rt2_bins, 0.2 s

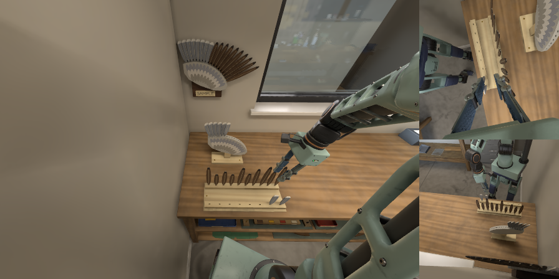R 382 30 249, -7 19 -98, 90 44 2, 30. Base. Head 24 45. Camera -6 168 737, 65 29 -71, 41 -91 0

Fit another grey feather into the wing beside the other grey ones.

0 116 107 103 125 128 120 200 128 128 128 128 128
